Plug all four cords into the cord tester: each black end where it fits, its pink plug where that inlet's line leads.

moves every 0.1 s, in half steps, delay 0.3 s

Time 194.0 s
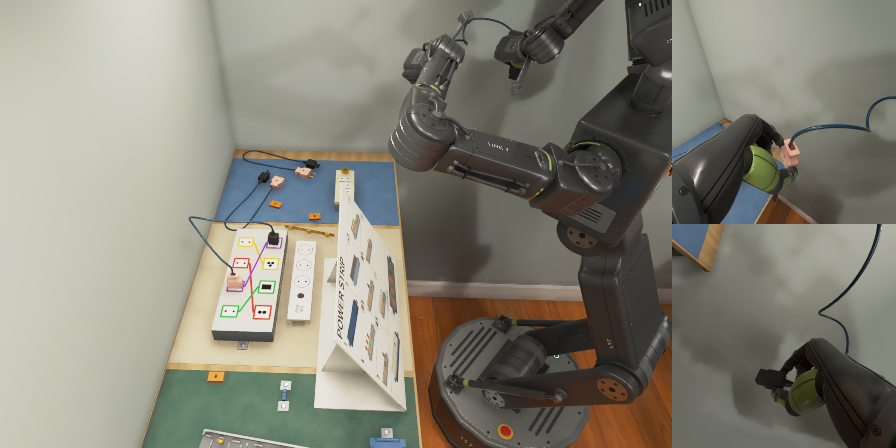C545 R617646551554559560424502565010t516530624i516565625m506545563r490543556l478542551e663575541 L558643532541575552575505434016t516474624i516432625m506455563r490457556l478458551e535615416

B531554559
B533557562
B534559565
B535561567
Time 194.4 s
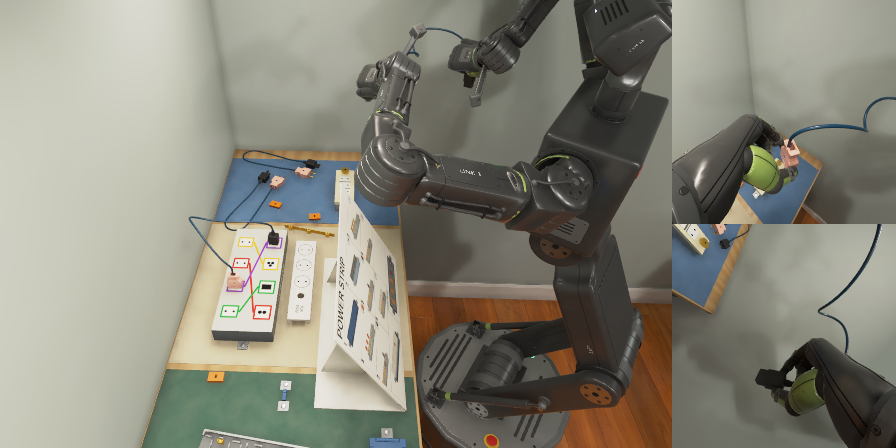C545 R582646538545559567416502554010t516530624i516565625m506545563r490543556l478542551e631575534 L526644510535575557583504444016t516474624i516432625m506455563r490457556l478458551e521616393

B535562568
B535561566
B534558564
B532555561
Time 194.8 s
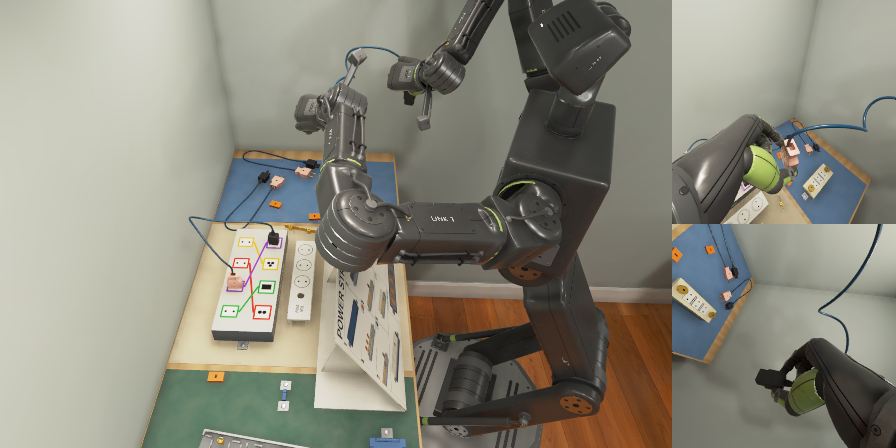C545 R540646513531559575407502537010t516530624i516565625m506545563r490543556l478542551e589575518 L491644475523575562592504461016t516474624i516432625m506455563r490457556l478458551e508615358

Rt506536482 B529551556
B527546551
B524541545
B521534538
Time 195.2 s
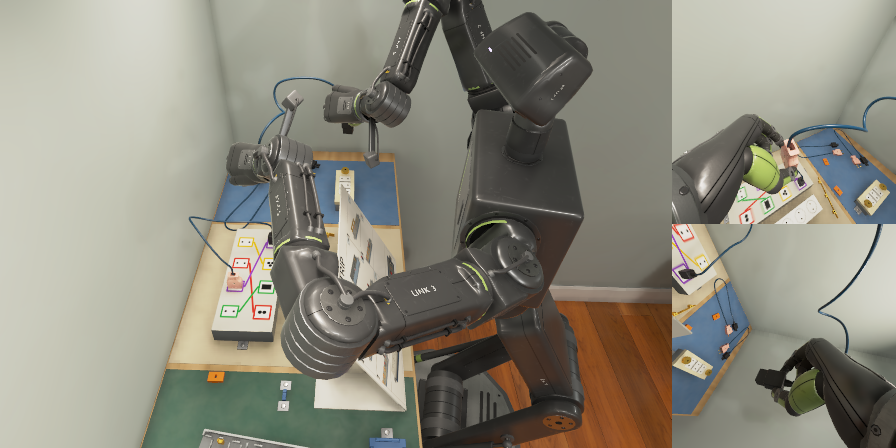C545 R504646479517558579402502519010t516530624i516565625m506545563r490543556l478542551e551574495 L462644432511574566598504479016t516474624i516432625m506455563r490457556l478458551e502615322

B517527529
B512519521
Rt503536483 B507511513
hold
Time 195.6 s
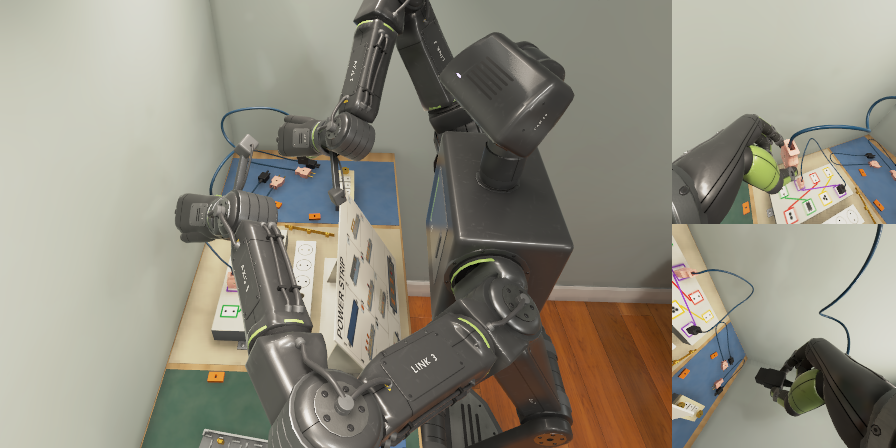C545 R482646451505558581400502505010t518530623i516565625m506545563r490543556l478542551e527574474 L448644399502574567600504493016t516474624i516432625m506455563r490457556l478458551e502615296

hold
hold
hold
hold
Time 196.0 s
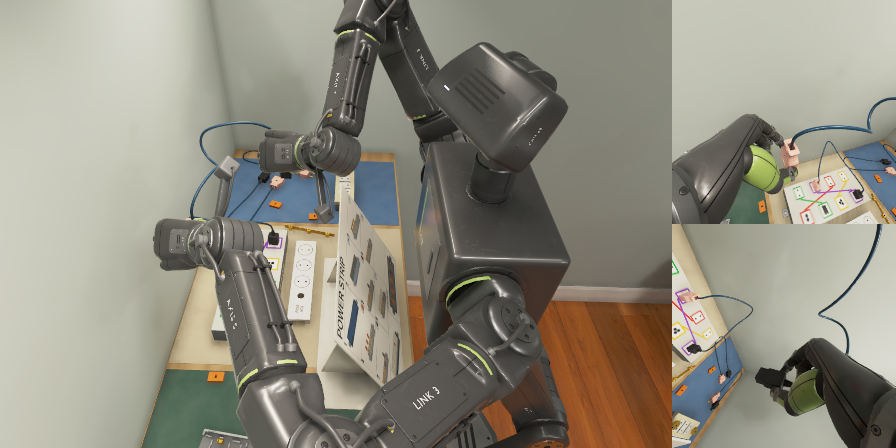C545 R476646442502558581400502501010t518530623i516565625m506545563r490543556l478542551e520575466 L444644388499574567600504497016t516474624i516432625m506455563r490457556l478458551e503615288

hold
hold
hold
hold
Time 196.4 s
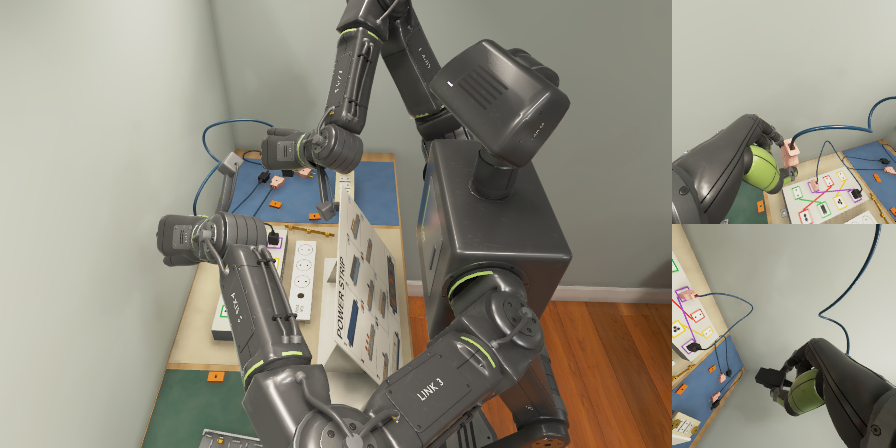C545 R477646443502559581400502501010t518530624i516565625m506545563r490543556l478542551e519575466 L445644390499575567600504497016t516474624i516432625m506455563r490457556l478458551e503616288

R504510504t502536483 L509508517
R502522502 L514522531500502498500
R502532502 L519538545
R502538502 L519552551500502496500
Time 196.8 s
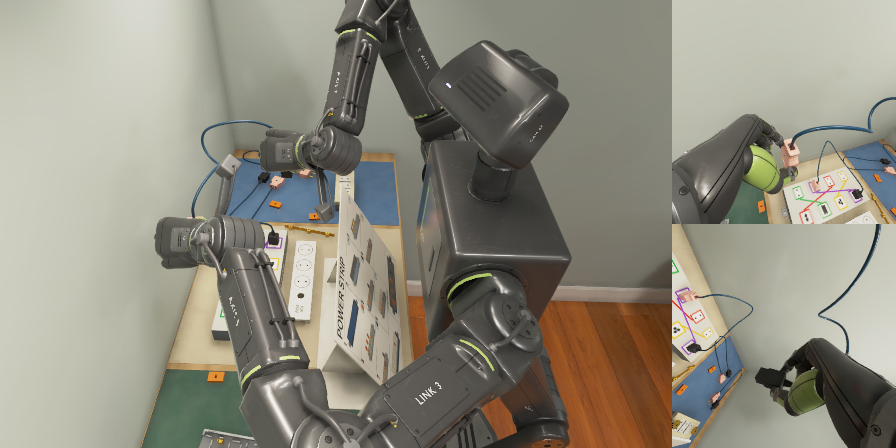C545 R477646442502559581400502501010t518530624i516565625m506545563r490543556l478542551e519575466 L444644389499575567600504497016t516474624i516432625m506455563r490457556l478458551e503615288

R502542502 L519572555500504496500
R504544502 L515588555500504496500e458534541
R504540502 L509598550e458544541
R504534502 L504602540500502498500
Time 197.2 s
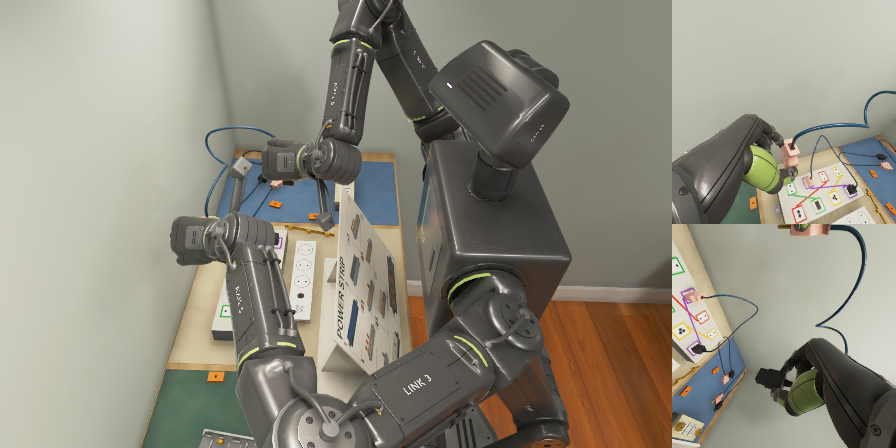C545 R477652443502559581400502501010t517530623i516565625m506545563r490543556l478542551e516577464 L447652397501575567600502496016t516474624i516432625m506455563r490457556l478458551e498617293

R504526500 L500606532
R502522500 L493608524498502498500e474574530
R502516500498500500500 L489608519e480572527
R504512502 L487608513e487574523
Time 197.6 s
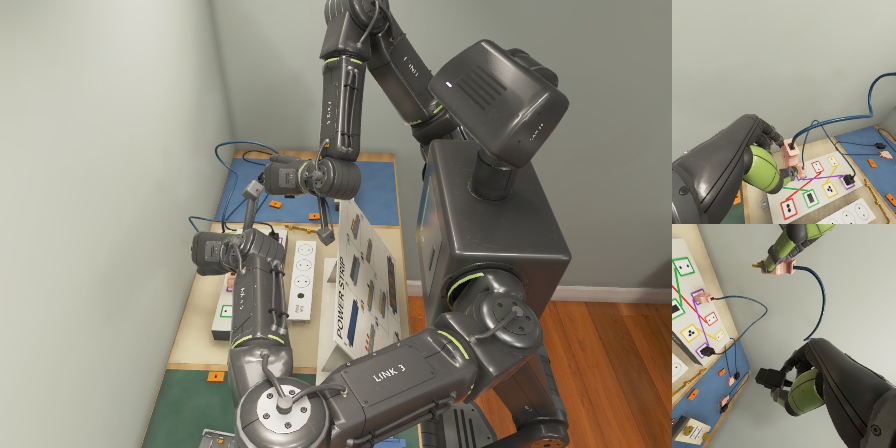C545 R477661443502559581400502501010t517530623i516565625m506545563r490543556l478542551e510580460 L449672408505575566600499493016t516474624i516432625m506455563r490457556l478458551e489627301

R504508502 L484604507e493578520
R504508500 L484600503e499572514
R502502500 L484582501502500500500
L488566499
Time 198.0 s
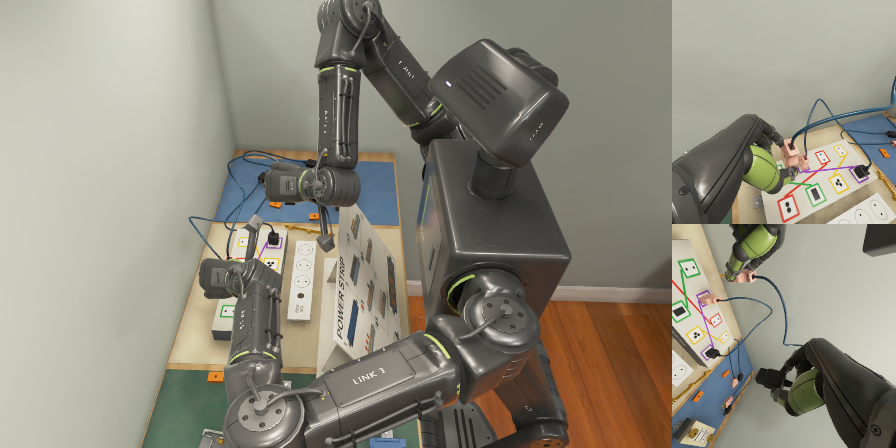C545 R477665443502559581400502501010t517530623i516565625m506545563r490543556l478542551e508581459 L446696412506575565600498492016t516474624i516432625m506455563r490457556l478458551e485643306

L490546497t506461483
L494530498
Rt502536483 L498512500
hold
